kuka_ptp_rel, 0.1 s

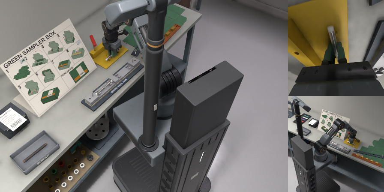R joints 4 45 94 0 41 -111, 550 -35 29, -1 0 -100, -95 -31 1, 12. Torso joints 490. Base. Camera -544 569 1168, 50 -38 -77, -59 -81 2

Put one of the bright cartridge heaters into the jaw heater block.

PTP_REL {A1 0.00, A2 -0.32, A3 0.08, A4 0.00, A5 0.24, A6 0.00}
GRIP(0.3)
